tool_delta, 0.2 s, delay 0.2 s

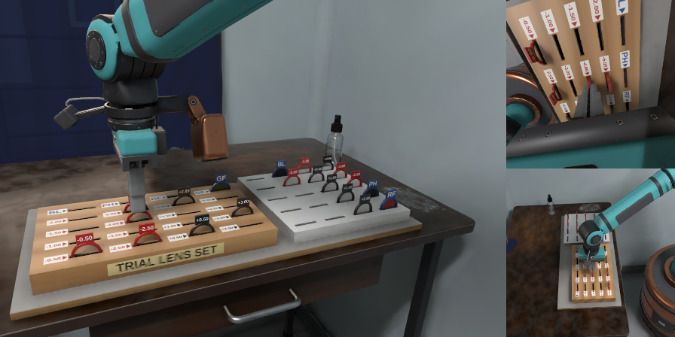R -164 266 539, 0 100 0, -41 0 91, 2. Camera 338, 2 35 94, 100 -4 0

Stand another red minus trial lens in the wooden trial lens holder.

R500500502500500500520
